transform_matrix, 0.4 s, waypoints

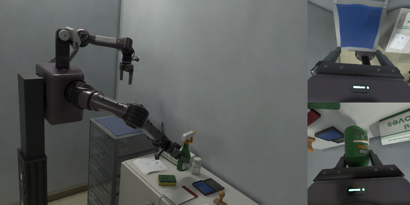R 610 -426 120, 77 -29 -57, 36 93 0, 62. L 575 215 413, 0 0 -100, 0 -100 0, 110. Camera -464 -1478 916, 58 75 -31, 81 -58 9
right matrix: -0.536 0.355 0.766 0.610 0.206 0.935 -0.289 -0.426 -0.819 0.003 -0.574 0.120; gripper: 0.062
left matrix: 1.000 -0.002 0.000 0.575 -0.002 -1.000 0.002 0.215 0.000 -0.002 -1.000 0.413; gripper: 0.110

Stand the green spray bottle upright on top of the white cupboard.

right matrix: -0.537 0.356 0.765 0.615 0.203 0.934 -0.292 -0.436 -0.819 -0.001 -0.574 0.082; gripper: 0.054
left matrix: 1.000 -0.002 0.001 0.575 -0.002 -1.000 0.000 0.215 0.001 0.000 -1.000 0.413
